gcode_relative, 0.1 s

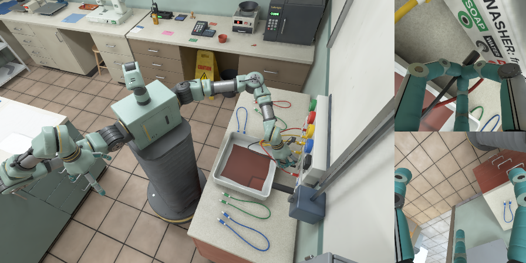R 218 -344 441, 0 0 -100, 57 82 0, 142, tips 0 -82 147, 71 41 147, -71 41 147. L 625 420 106, 51 18 -84, 80 28 54, 1, tips 0 10 131, 8 0 135, -8 0 135. Base. Camera 768 -232 1132, -50 35 -79, 65 76 -8

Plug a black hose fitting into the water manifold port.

T2 G91 G1 X2.2 Y0.7 Z0.0 A0.0 B0.0 C0.0 S0.6
